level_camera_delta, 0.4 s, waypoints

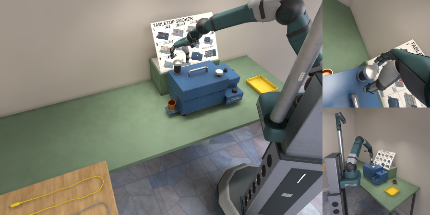R 86 635 1062, -1 100 3, -84 -2 54, 78, tips 15 1 124, 24 93 126, 7 93 126. Base. Camera 960, -2 69 72, 100 3 0

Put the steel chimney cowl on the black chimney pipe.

R565468457498502500502t500499500i500501500m500501500 B500500500
